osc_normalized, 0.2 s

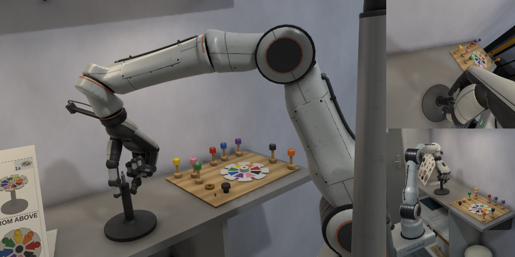R 512 299 114, -13 28 -95, 38 -87 -31, 20, tips 21 38 177, 22 96 178, 9 62 104, -14 56 92, -30 56 83. Base. Camera -257 548 469, 82 -51 -26, -55 -83 -10

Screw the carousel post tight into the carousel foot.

[0.007, 0.002, -0.002, -0.002, 0.015, 0.600, 0.71, 0.000, 0.000, 0.000, 0.000, 0.000, 0.000, 0.000, 0.000, 0.000, 0.001, 0.001, 0.009, 0.000, 0.000, 0.000, 0.000, 0.000, 0.000]
